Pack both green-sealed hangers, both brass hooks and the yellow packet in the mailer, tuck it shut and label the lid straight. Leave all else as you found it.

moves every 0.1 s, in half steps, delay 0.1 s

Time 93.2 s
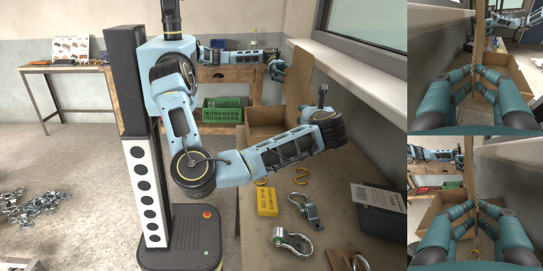C529 R582576414526523594597495475000t518493631i519507630m481507630r481493630e494577347 L590576512509524403400505492000t519505631i519492630m481492631r481506630e509565581

L498508500
hold
hold
hold
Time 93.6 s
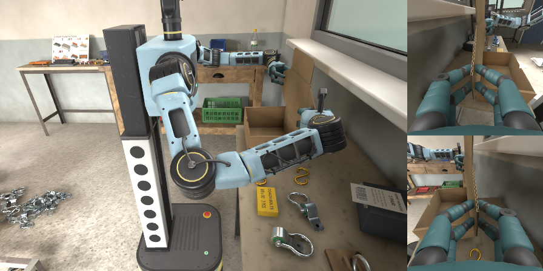C529 R582578414526524594597495475000t518493631i519507630m481507630r481493630e493578347 L590578512509524403400505492000t519505631i519492630m481492631r481506630e509566581

hold
Lt499490495i501521488m501521488r501486493
R496498498 L496498500
hold
hold
L496498500
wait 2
Rt500507498i500484491m500483491r500511495 Lt500493497i501516491m501516491r501489495
Rt500502499i500494497m500494497r500504498 Lt500498499i500506497m500506497r500496498
Rt500499500i500501500m500501500r500499500 Lt500501500i500499500m500499500r500501500
Rt500497500i500503500m500503500r500497500 Lt500503500i500497500m500497500r500503500
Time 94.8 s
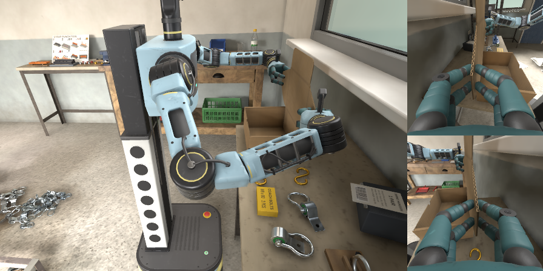C529 R581578414526524594597495475000t518493631i519507630m481507631r481493631e493578347 L589578512509524403400505492000t518506631i519491630m481492631r481506630e509566581

Rt500495500i500504500m500504500r500495500 Lt500505500i500495500m500496500r500505500
R496500500t500485500i500514500m500514500r500485500 Lt500517500i500485500m500486499r500516500
Rt500488500i500512500m500512500r500488500 Lt500514500i500487500m500488499r500513500
Li500493501m500492500
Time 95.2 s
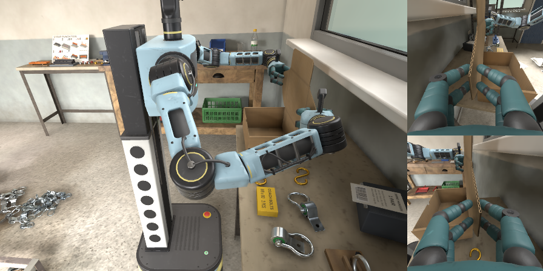C529 R581578414526524594597495475011t518486631i519513631m481513631r481487631e493578347 L589578512509524403400505492013t518513631i519485631m481486631r481512631e509566581

Li500499500r500504500
hold
R497498494 L498498504
R495498472 L499498526
